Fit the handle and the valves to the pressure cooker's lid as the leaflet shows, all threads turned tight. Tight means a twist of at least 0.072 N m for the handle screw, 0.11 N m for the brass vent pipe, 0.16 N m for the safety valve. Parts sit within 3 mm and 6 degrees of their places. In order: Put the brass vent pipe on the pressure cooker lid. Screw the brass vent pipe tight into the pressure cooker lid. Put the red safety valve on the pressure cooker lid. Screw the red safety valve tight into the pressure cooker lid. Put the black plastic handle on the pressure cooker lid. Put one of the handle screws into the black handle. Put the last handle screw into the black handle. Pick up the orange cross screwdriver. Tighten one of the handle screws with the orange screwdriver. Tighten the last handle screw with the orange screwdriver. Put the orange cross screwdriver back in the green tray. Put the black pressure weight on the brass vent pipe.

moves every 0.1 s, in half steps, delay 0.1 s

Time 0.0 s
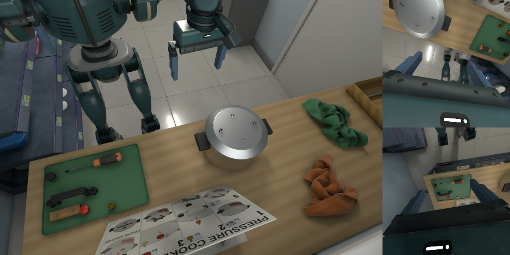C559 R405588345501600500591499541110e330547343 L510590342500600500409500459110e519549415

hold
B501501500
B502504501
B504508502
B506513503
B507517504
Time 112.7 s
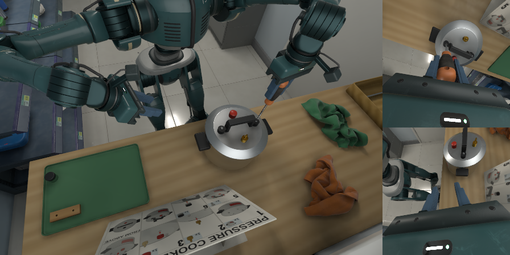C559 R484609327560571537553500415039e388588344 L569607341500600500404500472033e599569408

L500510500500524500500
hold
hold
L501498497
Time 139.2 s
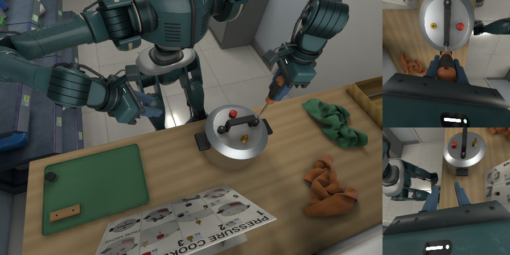C559 R484609327560571537553500415039e388588344 L568605341500600500487500599033e586545414

L500500500500500500500
hold
L500500500
L500504500
L498510501
L498512501
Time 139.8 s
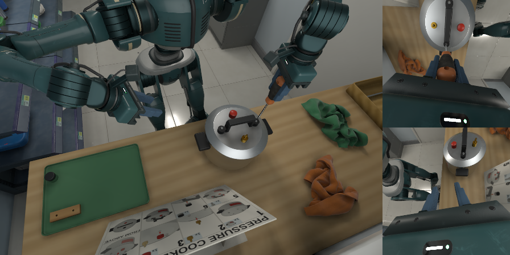C559 R484609327560571537553500415039e388588344 L568606341500600500487500599033e587545414

L499510498500506500500
L500506500500546500500
L500506500500588500500
L500506500501606502500
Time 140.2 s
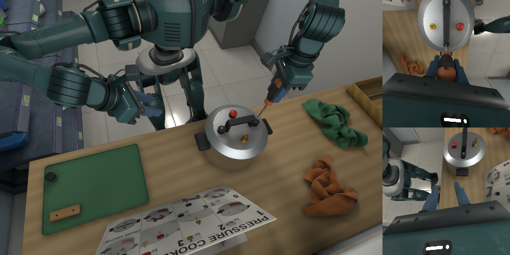C559 R484609327560571537553500415039e388588344 L568607341501600500511500599033e589547413

L500506500501608502500
L500506500501610502500e515520495
L500506500501610502500
L500506500501608502500
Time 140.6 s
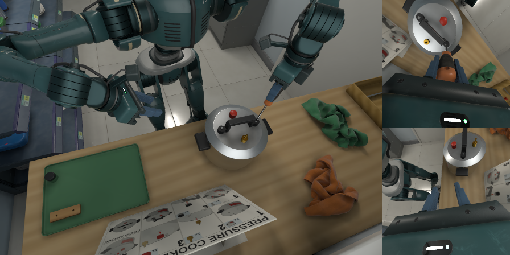C559 R484609327560571537553500415039e388588344 L568607341501600500580500560033e592552412

L500506500501602502500
L500506500501584502500
L500506500501566502500
L500506500501560502500
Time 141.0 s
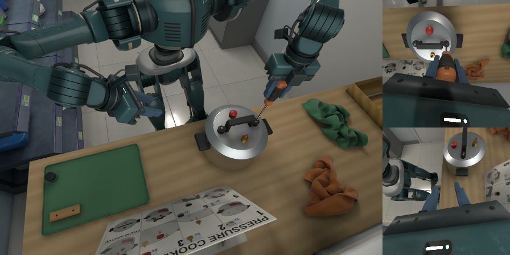C559 R484609327560571537553500415039e388588344 L568607341501600500600499495033e594556411

L500506500501558502500e507510502
L500504500501558502500
L500504500501558502500
L500504500501558502500
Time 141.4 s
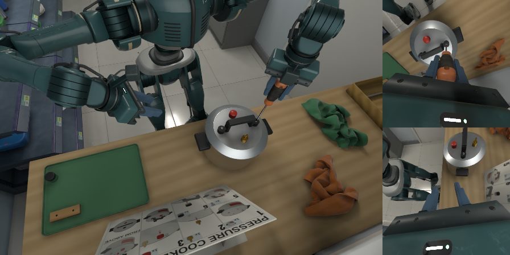C559 R484609327560571537553500415039e388588344 L568607341501600500589499454033e595558410

L500504500501554502500
L500504500501536502500
hold
hold
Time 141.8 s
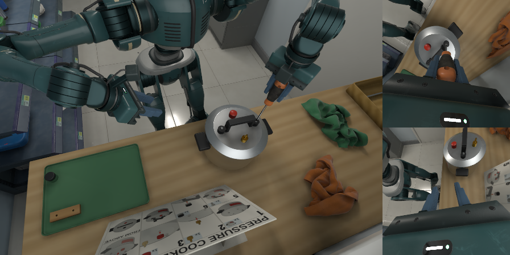C559 R484609327560571537553500415039e388588344 L568607341500600500572500430033e596559410

L498482501
L498458501500502500500
L491434499500492500500
L483434499499472498500
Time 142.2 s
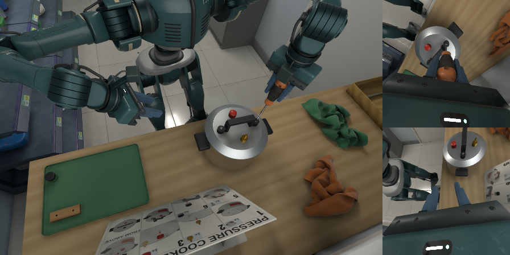C559 R485609326560571537553500415039e388588344 L568602341500600500572500431033e594557410

L475462493499440498500e469468495
L469484489500412500500e466470492
L463492488500400500500e465474490
L459494488500398500500e465478488
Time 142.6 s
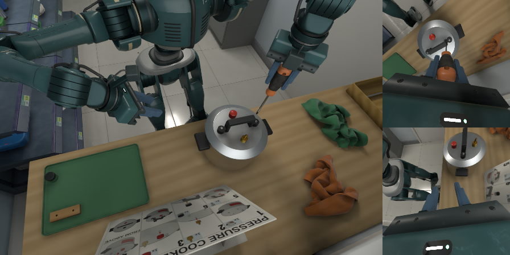C559 R484609327560571537553500415039e388588344 L562594339500600500597500475033e587550408

L460494487500398500500e463478488
L460496487500398500500
L459494488500398500500
L459496490500398500500
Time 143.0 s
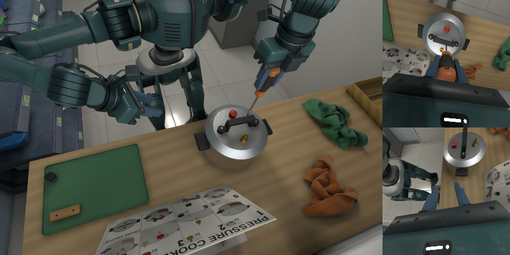C559 R484609327560571537553500415039e388588344 L553593336500600500586500551033e578546406

L460496487500398500500
L460496487500398500500
L459494488502398499500e449480491
L459496488502400499500e447482491
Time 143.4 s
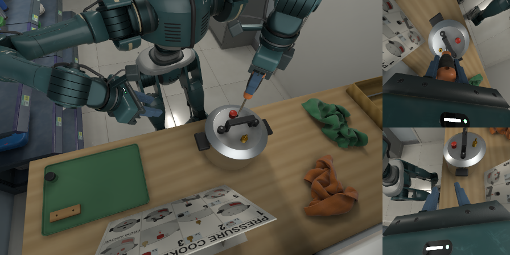C559 R484609327560571537553500415039e388588344 L544592334500600500525500597033e568542403

L465506490499410498500
L472518492500428500500
L484530495500458500500
L496536499500486500500
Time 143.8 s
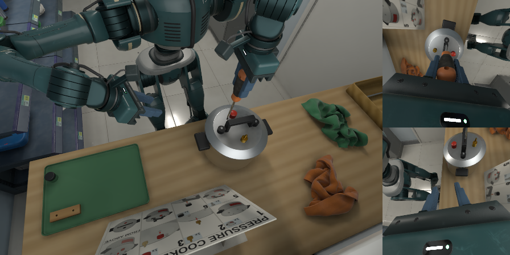C559 R484609327560571537553500415039e388588344 L537595331500600500465500594033e562541402

L500524500
hold
L501500502500500500500
hold
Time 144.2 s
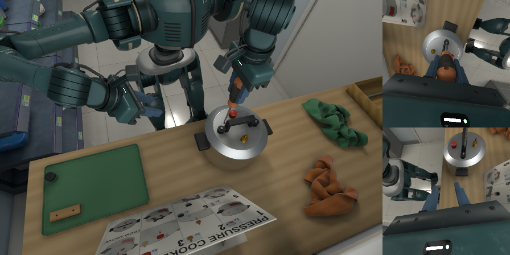C559 R484609327560571537553500415039e388588344 L537599331500600500463500593033e562541402

hold
hold
hold
L498508501500522500500
L498518501500546500500
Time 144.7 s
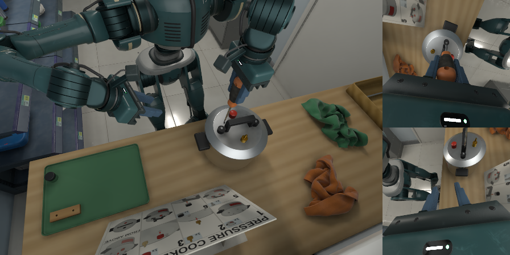C559 R484609327560571537553500415039e388588344 L537600332500600500469500595033e563541401

L500520500500554500500
L500518500500554500500
L498516501500554500500
L498514501500550500500
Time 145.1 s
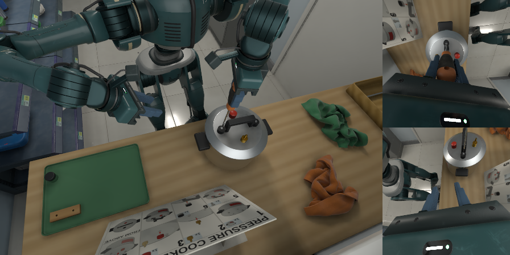C559 R484609327560571537553500415039e388588344 L536604332500600500511500599033e566545400

L500510500501532502500
L501508502
L501510502
L500512500499506498500
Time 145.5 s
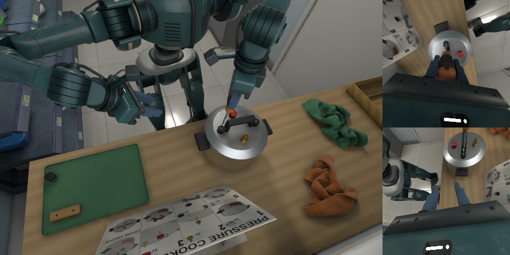C559 R484609327560571537553500415039e388588344 L536606332500600500525500597033e568546399

L498508501500548500500
L500506500501590502500
L500506500501610502500e517520493
L501506502501614502500
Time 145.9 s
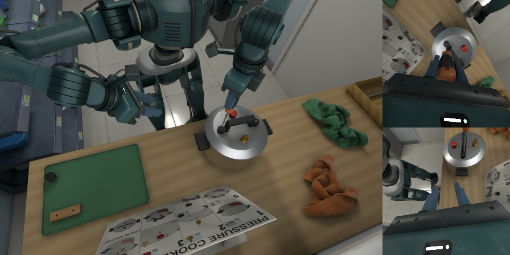C559 R484609327560571537553500415039e388588344 L536607332500600500573500568033e571549398

L501506502501614502500
L500506500501614502500
L500506500501614502500
L500506500501614502500
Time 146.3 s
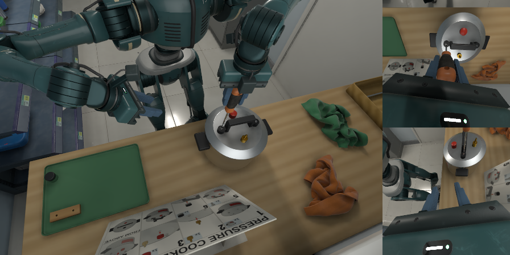C559 R484609327560571537553500415039e388588344 L537607332500600500599500489033e574554396

L500506500501614502500e510520493
L500506500501614502500
L500506500501614502500
L500506500501614502500
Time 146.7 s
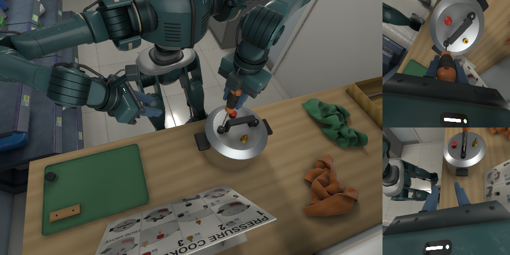C559 R484609327560571537553500415039e388588344 L537607332500600499556499417033e577558395

L500506500501614502500
L500506500501614502500
L500506500501614502500e504516492
L500506500500614500500
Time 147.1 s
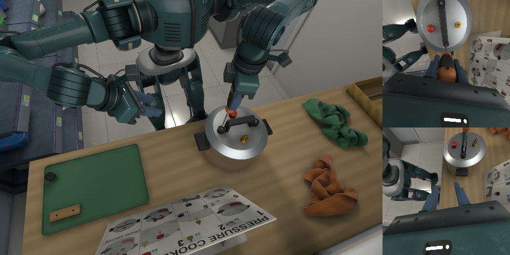C559 R484609327560571537553500415039e388588344 L537607332500600499473499404033e578562394

L498506501500614500500
L499506498502614499500
L499506498503616501500
L500506500501614502500
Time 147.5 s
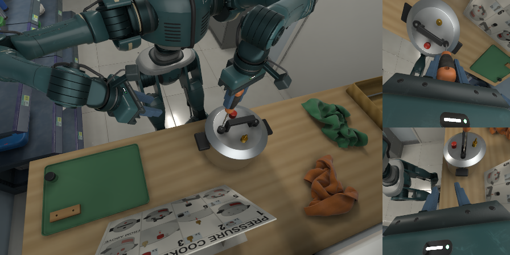C559 R484609327560571537553500415039e388588344 L537607331500600500409500458033e579566392

L498506501500614500500
L498506501500606500500e501510496
L500506500503566501500
L500506500503524501500
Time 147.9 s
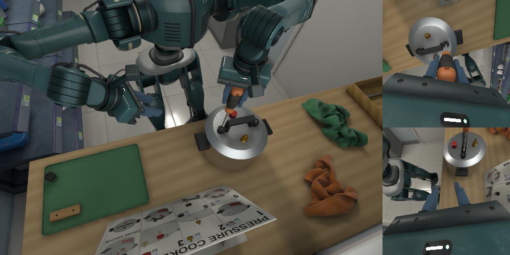C559 R484609327560571537553500415039e388588344 L537607332500600499404500527033e579568391

hold
hold
L498496501
L498488501502492499500
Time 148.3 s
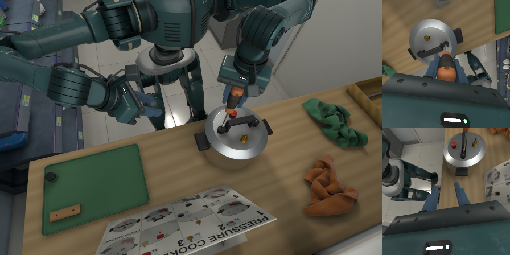C559 R484609327560571537553500415039e388588344 L537607331500600500404500530033e579568391

L500488500500452500500
L500494500500410500500
L503498501500390500500
L500498500500388500500
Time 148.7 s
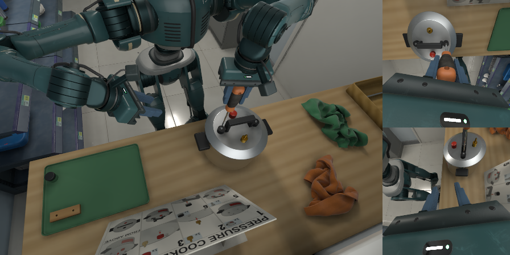C559 R484609327560571537553500415039e388588344 L537605332500600500404500473033e578566392

L501500502500388500500e498480507
L501500502502386499500
L500500500502386499500
L500498500499388498500
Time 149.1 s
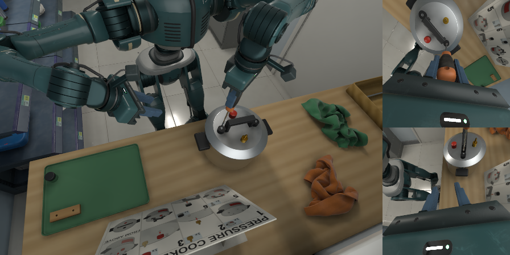C559 R484609327560571537553500415039e388588344 L537605332500600500458500409033e577562393

L500500500499388498500
L501500502500386500500
L498500501500386500500e492478509
L500498500500388500500
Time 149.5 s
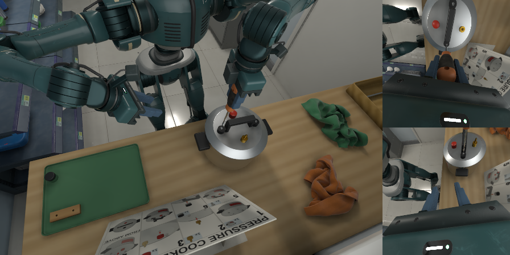C559 R484609327560571537553500415039e388588344 L537605332500600500542500409033e576558395

L498498501500388500500
L500500500499386498500
L500500500501386497500
L500498500502386499500e486476509
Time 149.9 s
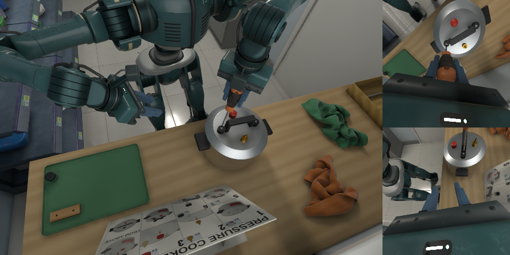C559 R484609327560571537553500415039e388588344 L537605332500600500596500473033e574554396

L500500500500388500500
L498500501499388498500
L498500501499386498500
L499498498500386500500
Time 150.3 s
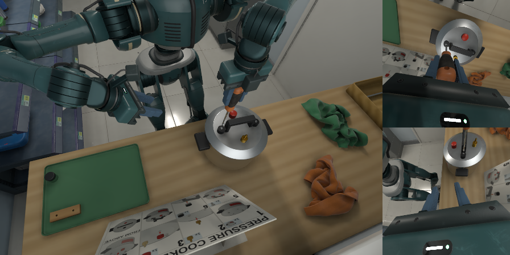C559 R484609327560571537553500415039e388588344 L536605332500600500583500556033e571549398

L501498497500388500500e478476509
L502500499500396500500
L500500500500434500500
hold
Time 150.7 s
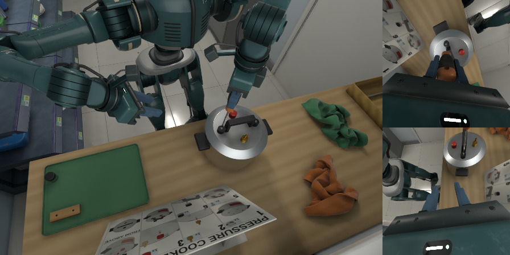C559 R484609327560571537553500415039e388588344 L536605332500600500526500597033e567545400

hold
L500500500500500500500
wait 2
L501504502
L501508502
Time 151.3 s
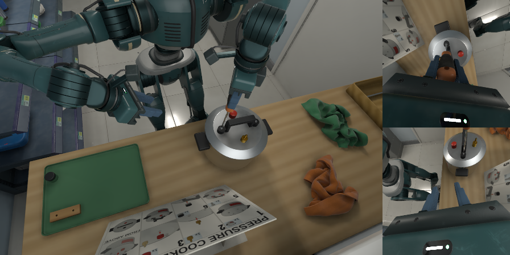C559 R484609327560571537553500415039e388588344 L536605332500600500525500597033e568545400

L501508502
L501508502500508500500
L499506503502548499500
L501504502502590499500
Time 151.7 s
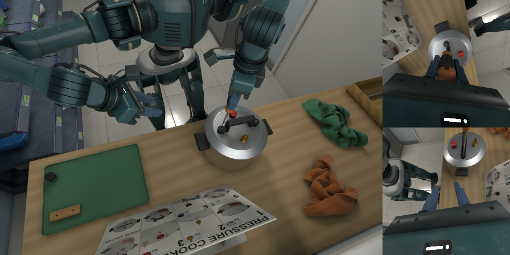C559 R484609327560571537553500415039e388588344 L536607332500600499532501595033e569546399

L501504502503610501500
L501504502503614501500
L501504502503614501500
L501504502503614501500e513520494
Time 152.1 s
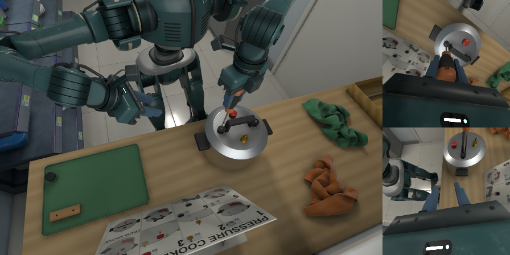C559 R484609327560571537553500415039e388588344 L536607332500600499591500541033e573552397

L501504502501614502500
L501504502501614502500
L501504502503614501500
L501504502502614499500
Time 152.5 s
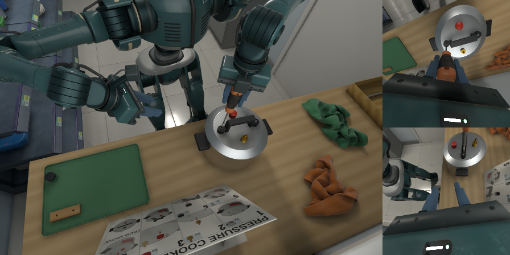C559 R484609327560571537553500415039e388588344 L537607332500600499591500458033e576556396

L501504502502614499500
L501504502503614501500e506518494
L501504502503614501500
L501504502503614501500
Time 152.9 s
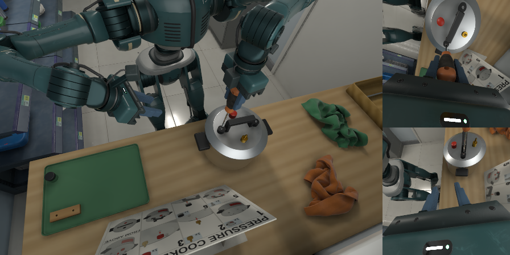C559 R484609327560571537553500415039e388588344 L537607332500600499527499404033e578560394

L500504500503614501500
L500504500503614501500
L499504503502616499500
L499504503500614500500e503514495
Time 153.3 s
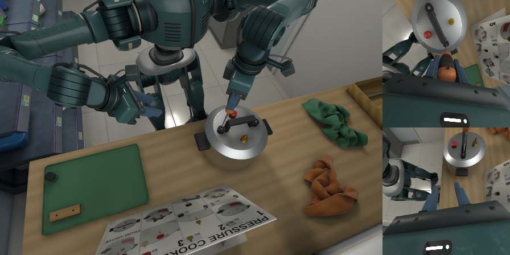C559 R484609327560571537553500415039e388588344 L537607332500600499444499417033e579565393

L501504502503614501500
L500504500503614501500
L498504501502614499500
L498504501502606499500
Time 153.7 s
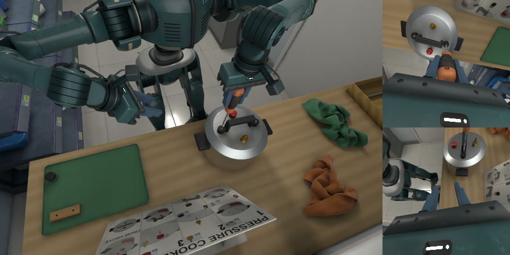C559 R484609327560571537553500415039e388588344 L537607332500600499401500489033e579568392

L499504503503566501500
L501504502503524501500
hold
hold
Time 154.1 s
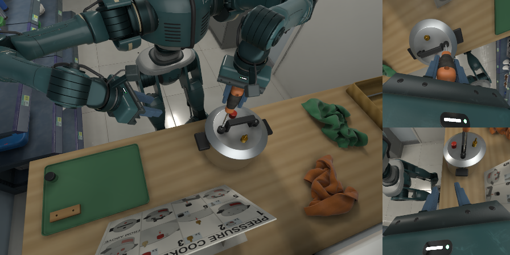C559 R484609327560571537553500415039e388588344 L537607332500600499404500530033e579569391

L499496503
L499488503502492499500
L499488503502452499500e492480502
L500494500502408499500
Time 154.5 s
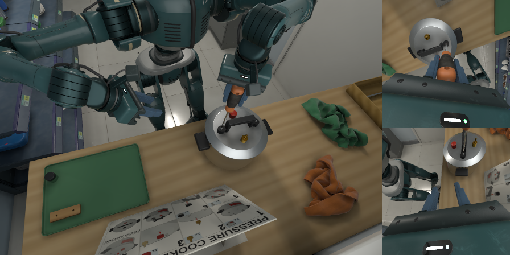C559 R484609327560571537553500415039e388588344 L537605332500600500401500514033e579567392

L500498500500390500500
L500500500500388500500
L502498499499388498500
L500498500499388498500
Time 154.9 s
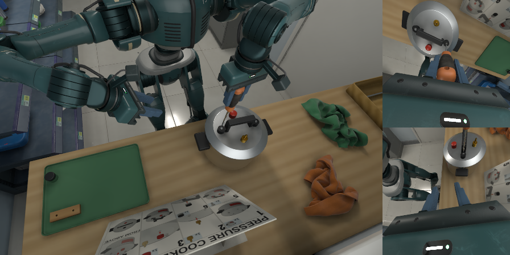C559 R484609327560571537553500415039e388588344 L537605332500600500424500435033e578564393

L500500500500388500500
L501500502500386500500e497480509
L501500502500386500500
L501498502500388500500
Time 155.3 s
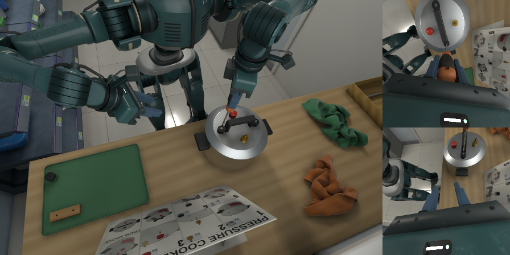C559 R484609327560571537553500415039e388588344 L537605332500600500500500400033e577560394

L500498500500386500500
L500500500502386499500
L498500501502388499500e490476507
L498500501499388498500
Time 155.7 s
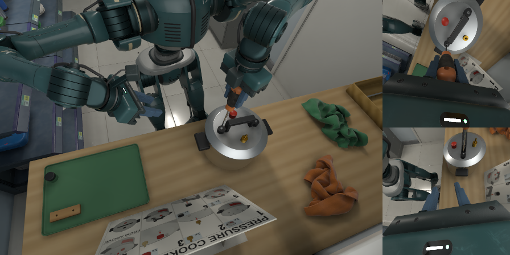C559 R484609327560571537553500415039e388588344 L537605332500600500576501435033e576556396

L498498501499386498500
L500500500500386500500
L499500498500386500500
L500500500502388499500
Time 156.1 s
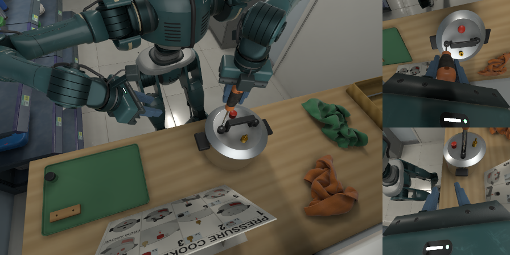C559 R484609327560571537553500415039e388588344 L536605332500600500599500517033e573552397

L500498500501388497500e480476508
L500498500499386498500
L499498498499386498500
L499500498500396500500
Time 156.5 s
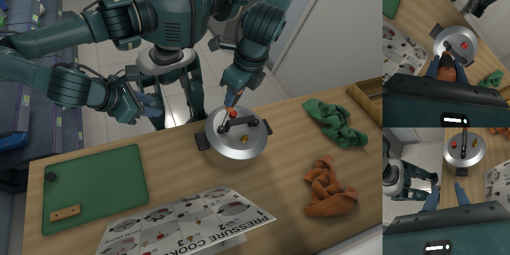C559 R484609327560571537553500415039e388588344 L536605332500600500551500586033e569547399

L500500500500436500500
L500500500500478500500
L500500500500496500500
hold
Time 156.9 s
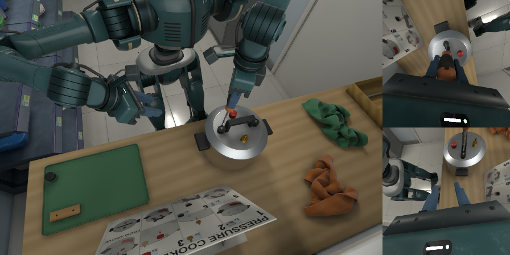C559 R484609327560571537553500415039e388588344 L536605332500600500524500597033e568546400

hold
L500502500
L502508499
L502510499
L500510500500508500500
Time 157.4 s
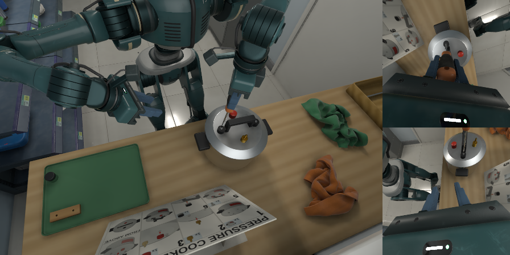C559 R484609327560571537553500415039e388588344 L536606332500600500525500597033e568546399

L501506502500548500500e506508498
L499504503502590499500
L501504502502610499500
L501504502503614501500
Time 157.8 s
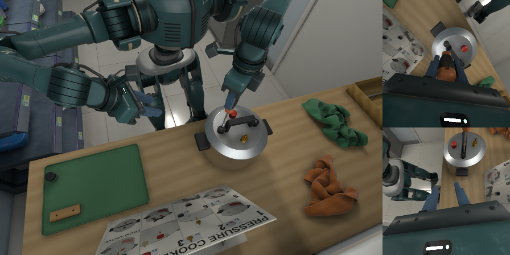C559 R484609327560571537553500415039e388588344 L536607332501600499573500568033e571549398

L501504502503614501500
L501504502503614501500e515520493
L501504502501614502500
L501504502501616502500
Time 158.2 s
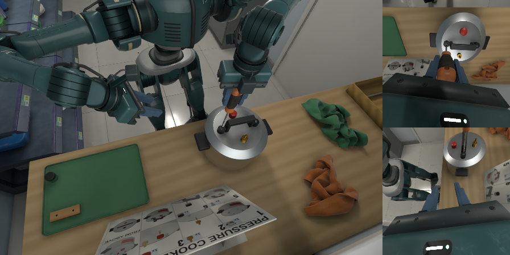C559 R484609327560571537553500415039e388588344 L537607332500600499599500489033e574554397

L501504502503616501500
L501504502502614499500
L501504502500614500500
L501504502503616501500e506518494
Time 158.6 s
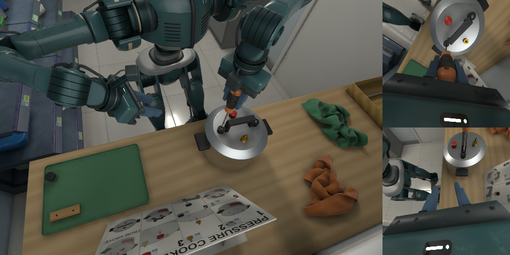C559 R484609327560571537553500415039e388588344 L537607332500600499556499417033e577559395

L500504500503616501500
L500504500502614499500
L501504502500614500500
L501504502501614502500
